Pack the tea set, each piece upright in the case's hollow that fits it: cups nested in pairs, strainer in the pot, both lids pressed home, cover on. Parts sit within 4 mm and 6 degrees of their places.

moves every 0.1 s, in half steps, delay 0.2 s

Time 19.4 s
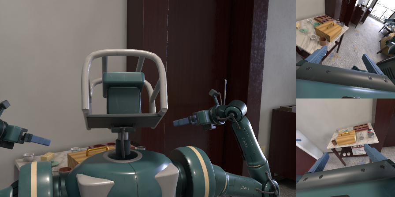C508 R536559521429535561568511572110e603609485 L408568486556543571581491442110e355609416

hold
R500498500 L500496500
R500490500e500488500 L500488500e500488500
R500478500e500478500 L500478500e500478500
R500466500e500468500 L500468500e502468499
R500458500e500458500 L500460500e500460500
R500450500e503448501 L500450500e498450501
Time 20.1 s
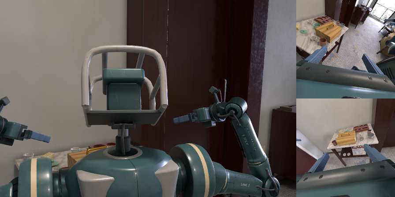C508 R536556521429535561568511572110e603606485 L408565486556543571581491442110e355606416

R500448500e504446501 L500448500e496446501
R500454500e502454499 L500454500e497452499
R500458500e500460500 L500458500e500458500
R500460500e500460500 L500460500e500460500
R500462500e500462500 L500462500e500462500
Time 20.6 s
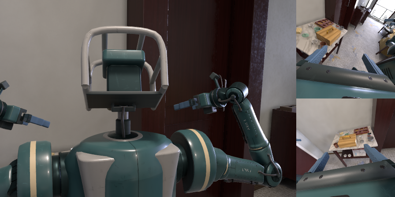C508 R536542521429535561568511572110e604593485 L408551486556543571581491442110e354594416

R500462500e500464500 L500464500e500464500
R500462500e498464501 L500464500e500464500
R500460500e500460500 L500460500e500460500
R500462500e500462500 L500460500e500460500
R500464500e500464500 L500462500e500464500
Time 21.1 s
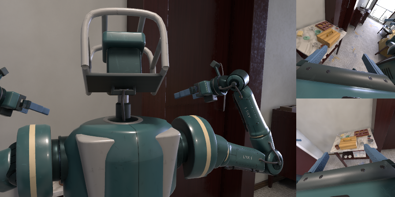C508 R536532521429535561568511572110e604583485 L408541486556543571581491442110e354583416

R500466500e498466501 L500466500e502466499
R500460500e500460500 L500460500e500462500
R500460500e500460500 L500460500e500460500
R500462500e500462500 L500462500e500462500
R500464500e500464500 L500464500e500464500
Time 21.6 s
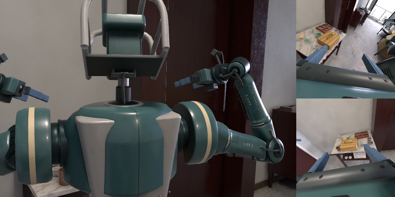C508 R536521521429535561568511572110e603572485 L408530486556543571581491442110e355573416

R500464500e500464500 L500464500e500464500
R500464500e500464500 L500464500e500464500
R500466500e498466501 L500466500e502466499
R500472500e496474499 L500472500e504474501
R500484500e496486499 L500484500e504486501
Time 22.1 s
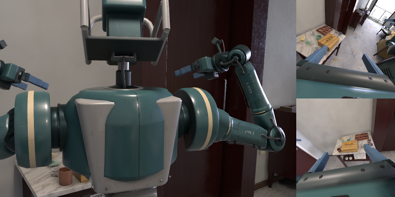C508 R536512521429535561568511572110e604562485 L408521486556543571581491442110e354563416

R500494500
hold
hold
hold
L500498500
B501500499
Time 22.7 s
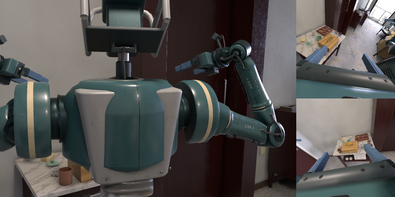C508 R536508521429535561568511572110e603559485 L408518486556543571581491442110e355559416

B508498496
B519496489
B532493482
B542490476
B551487472
B557486468
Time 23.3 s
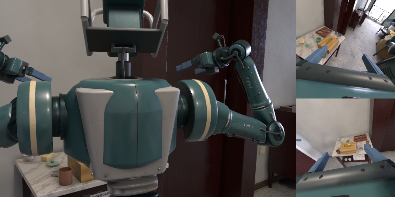C508 R538508526431535564570510570110e604558489 L409517495558543569579492439110e354559427

B562485465
B563485464
B562485464
B559485466
B554486469
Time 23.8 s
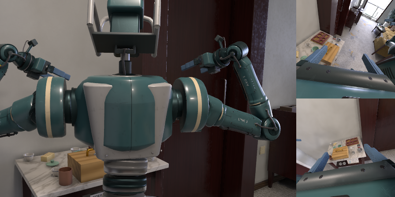C508 R546508549438535571577511562110e609558506 L415518532565543563572491431110e353559475

B546489474
B536492479
B525494485
B513497492
hold
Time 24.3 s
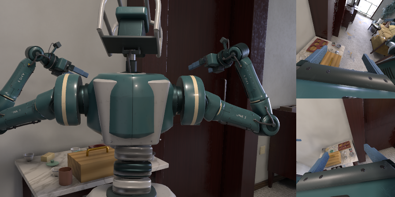C508 R559509573447535577584511552110e615558520 L427518572572543554563491423110e358559517

hold
hold
hold
hold
L484518510499494503460
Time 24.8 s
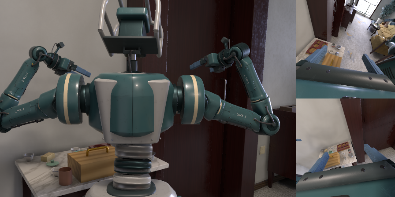C508 R561508574448535578585511551110e616558521 L428517575573543553562491422110e358559522

L467538520498488505500
L450558532496482506500
L438572541493476509500
L433580545491472512500
L431582545491470512500
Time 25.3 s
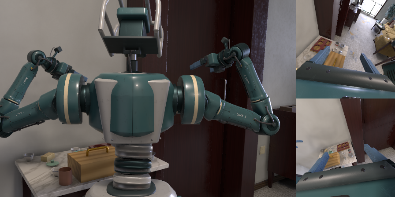C508 R561508574449535578585511551110e616558522 L422525579568546558568492427091e360565519

L429582546489468510500
L427582545489466510500
L429582544489466510500
L428582542487466511500
L428582542486466509500e507512485
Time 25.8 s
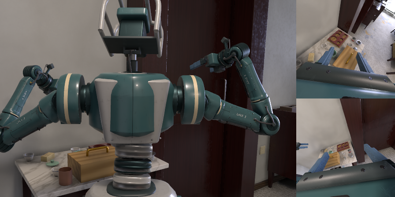C508 R561508574449535578585511551110e616558522 L403547592545557569586493449070e364575510

L428580542486464507500e507510491
L430580542486464507500e503506497
L430580542486464507500
L430580542485464505500
L429578540484464503500
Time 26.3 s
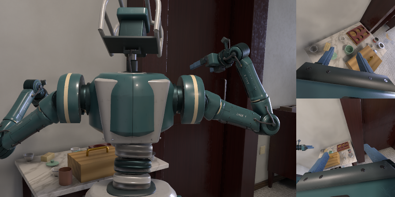C508 R561508574449535578585511551110e616558522 L384569603518568571598495480070e366579506

L431578539486464503500
L432580541486466503500
L432580541485466501500
L432578541485466501500e519512548
L432578541487468500500e525512553
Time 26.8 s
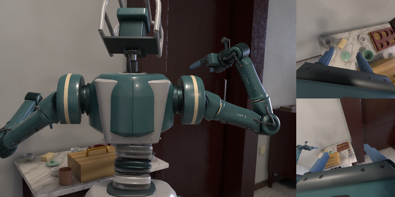C508 R561508574449535578585511551110e616558522 L365590614494578562599497512070e367579511

L434578540489470498500e524508557
L435576538489472498500e525502559
L440572536491474499500
L457556528493482498500
L472540518496488499500
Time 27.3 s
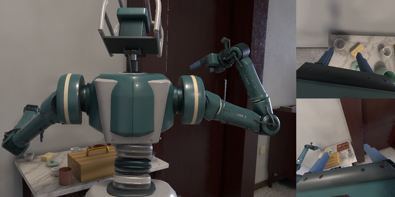C508 R561508574449535578585511551110e616558522 L347612624480586548592499540070e372582525

L484518510
hold
L499498503
hold
L501502502
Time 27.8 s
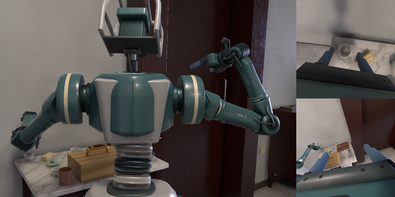C508 R561508574449535578585511551110e616558522 L340622628476588542587500549070e376581533

L498514505
L495528510e496492508
L495536510
L494538508
L498532505
L499524503
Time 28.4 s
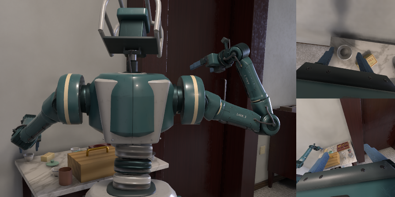C508 R561508575449535578585511551110e616558522 L339627629476588542587500549070e376580535

L500512500
hold
hold
L500500500500500500478
hold
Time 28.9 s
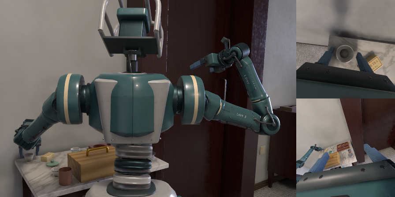C508 R561508574449535578585511551110e616558522 L339632630476587542587500549070e377580536

hold
L500500500
hold
hold
L500500500500500500495
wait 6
L499500498
hold
hold
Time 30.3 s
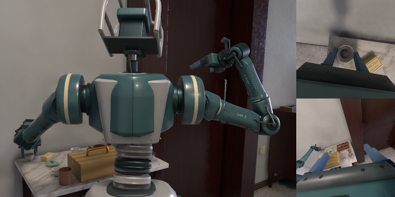C508 R561508574449535578585511551110e616558522 L339632630476587542587500549052e377580536

hold
L503480501
L512460504
L540448511500506500500
L568450519500512500500
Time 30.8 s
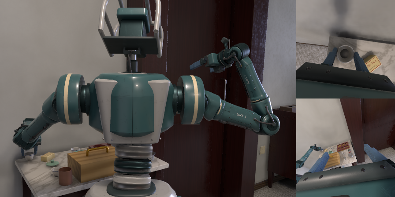C508 R561508575449535578585511551110e616558522 L339629630476587542587500549052e377580536

L587464525500514500500
L597478530499516498500
L600488531499518498500e528514520
L602492530502520499500e531514521
L602494530502520499500e531512521
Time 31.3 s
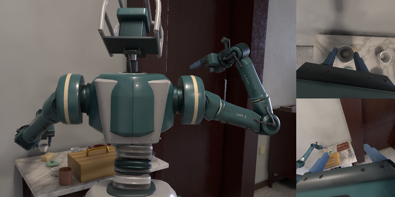C508 R561508574449535578585511551110e616558522 L359620636481588545592500538052e378581537

L601496528500520500500e530508525
L602498530500520500500e520498527
L602498530500520500500e521494529
L601498528499520498500
L603500528499520498500
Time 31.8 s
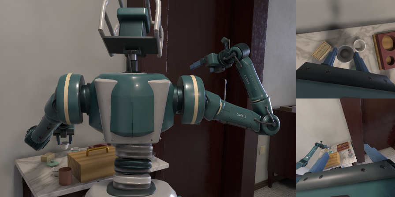C508 R561508575449535578585511551110e616558522 L387619644489587548598501521052e385583543

L601500528500520500500
L602498530502518499500e534488537
L602500530502518499500e536484536
L598502527500518500500e547490537
L596506526500516500500e546488535
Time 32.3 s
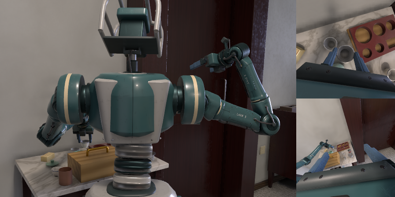C508 R561508574449535578585511551110e616558522 L414618652499587549600500503052e395582552

L587512525500512500500e541482532
L561518517500508500500
L537522508499506498500
L516514503
hold
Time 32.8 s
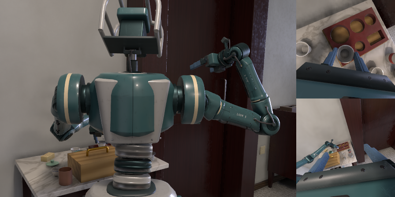C508 R561508575449535578585511551110e616558522 L436622658504588548600500491052e406578561

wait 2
L499504498
L499506496
L499508498
L499508498
L500510500
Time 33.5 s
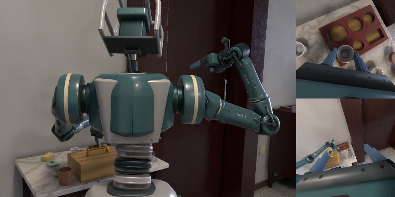C508 R561508574449535578585511551110e616558522 L437624658505588548600500490052e408579561

L500510500
L500510500
L500510500
L500508500
L500508500
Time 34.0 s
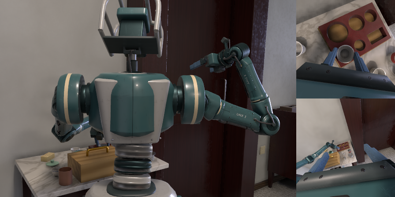C508 R561508574449535578585511551110e616558522 L437626658505588548600500491052e408579561

L500510500
L500510500
L502508499
L502506499
L500508500
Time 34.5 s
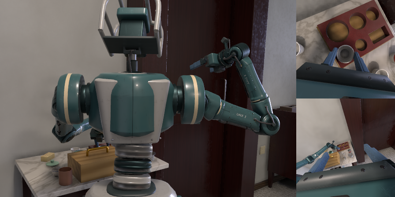C508 R561508574449535578585511551110e616558522 L437629658505588548600500491052e409580561

L500510500
L500500500
L499500498
L500500500500500500500
hold
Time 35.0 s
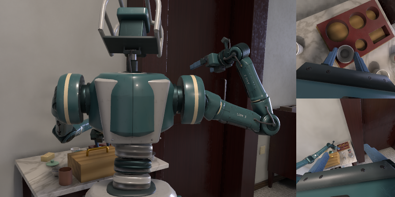C508 R561508574449535578585511551110e616558522 L437629658505587549600500490052e409580561

hold
hold
L498500501500500500514
L497500499500500500510
hold
hold
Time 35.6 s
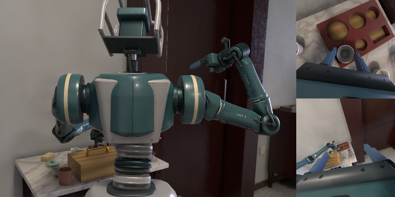C508 R561508574449535578585511551110e616558522 L437629658505587548600500490060e409580561

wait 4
L501498502
hold
L503500501
hold
hold
L498480501
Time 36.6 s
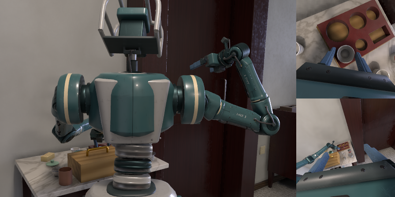C508 R561508574449535578585511551110e616558522 L437629658505587548600500490062e409580561

L491462499500500500508
L468452499500496500500
L442456497500492500500
L420472496500488500500
L409494494500488500500
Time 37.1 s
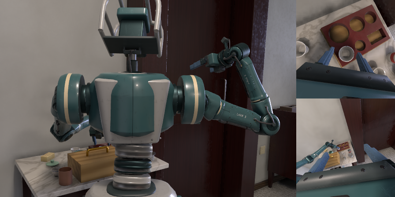C508 R561508574449535578585511551110e616558522 L436624658505587549600500491070e406578561

L404510493500488500500
L407516494500488500500
L411518495498488501500
L420520496500490500500
L439518496500492500500
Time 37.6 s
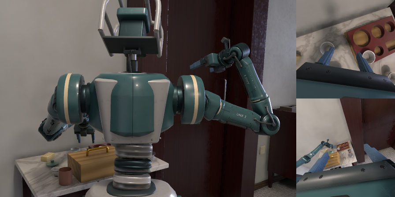C508 R561508574449535578585511551110e616558522 L410621656499587549600500503070e394577556

L461516497
L480508498
hold
L500500500
hold
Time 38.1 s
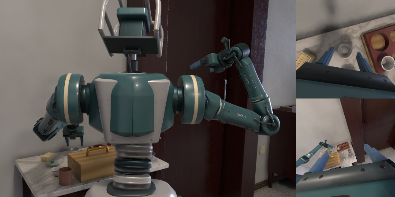C508 R561508574449535578585511551110e616558522 L396625655496587548600500508070e390576554

L501504502
L500516506
L502530512
L501534510
L499526504
L498514501
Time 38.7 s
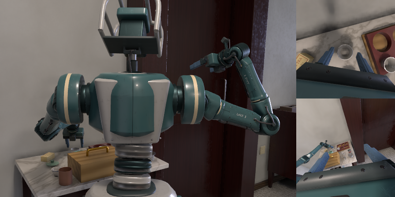C508 R561508574449535578585511551110e616558522 L396628657496588548600500508070e392576555

hold
hold
L501500502500500500478
hold
hold
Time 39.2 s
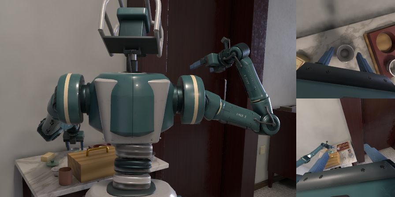C508 R561508574449535578585511551110e616558522 L396632657496587548600500508070e394577556

hold
hold
hold
L500500500500500500495
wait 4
L502482499
L508460499
L530446500500508500500e496496499
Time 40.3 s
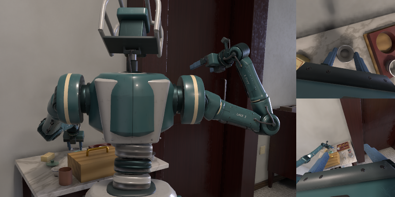C508 R561508574449535578585511551110e616558522 L396632658496588548600500508053e394577556

L553444500500516500500
L577456501500520500500
L589470501500524500500
L596484500500526500500
L598490502500524500500
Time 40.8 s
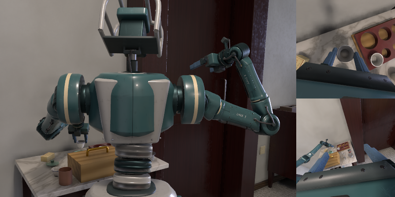C508 R561508574449535578585511551110e616558522 L407620658501587549600500499053e394575557

L594494501500522500500
L585498500500520500500
L563504499499514498500
L542508500499508498500
L522506501
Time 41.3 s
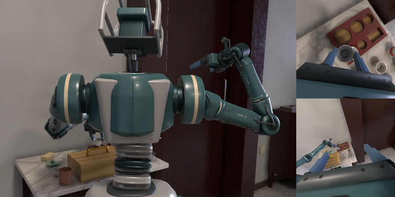C508 R561508574449535578585511551110e616558522 L432617658511587547597501477053e401576561

L506502500
hold
hold
hold
L497502499
L496504499
